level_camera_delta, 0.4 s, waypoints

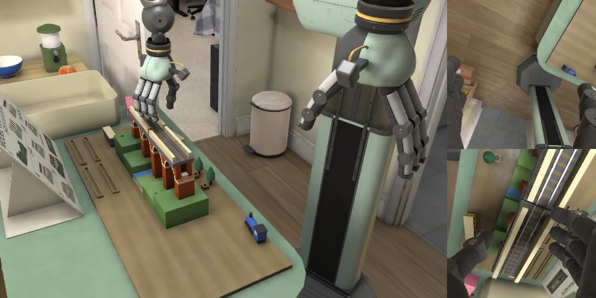R -154 512 1017, -4 100 -4, -56 -5 -83, 64, tips 0 -41 145, 23 40 147, 0 40 146, -23 40 147. L 182 285 492, 0 100 0, -76 0 65, 126, tips 0 76 145, 23 -74 147, 0 -74 147, -23 -74 147. Base. Camera 729, 1 53 85, 100 -2 0

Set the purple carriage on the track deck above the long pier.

R505498485500447499502t500499500i500501500m500501500r500501500 L500500500500500500500 B500500500
